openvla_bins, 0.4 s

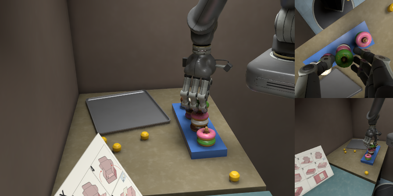R 183 12 1167, 3 91 40, -50 37 -79, 53, tips 0 -38 176, 30 35 178, 0 38 178, -30 35 178. Camera 629, -3 -91 -40

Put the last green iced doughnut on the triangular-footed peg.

128 140 134 128 128 128 64 128 128 128 128 128 128 128 128 128 128 128 128
